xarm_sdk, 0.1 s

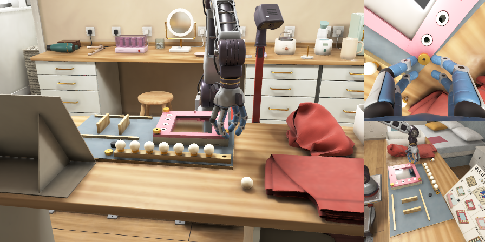R 756 72 870, 0 0 -100, -64 77 0, 28, tips 18 -22 147, 18 22 147, -18 22 147, -18 -22 147. Base. Camera 1786 86 1314, -92 -15 -37, -15 99 -2
arm.set_servo_cartesian([755.8, 72.3, 870.2, 179.8, -0.2, -140.1])
arm.set_gripper_position(191)
arm.move_thumb(18.2, -21.9, 146.5)
arm.move_index(18.4, 22.3, 146.9)
arm.move_middle(-18.4, 22.4, 146.6)
arm.move_ring(-18.4, -21.5, 146.5)
base.move(0.0, 0.0, 0.0)

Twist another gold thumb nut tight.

arm.set_servo_cartesian([748.2, 77.4, 870.2, 179.9, 0.3, -112.6])
arm.set_gripper_position(187)
arm.move_thumb(18.4, -22.2, 146.2)
arm.move_index(18.4, 22.2, 146.9)
arm.move_middle(-18.4, 22.5, 146.5)
arm.move_ring(-18.4, -21.8, 146.6)
base.move(0.0, -0.1, 0.0)
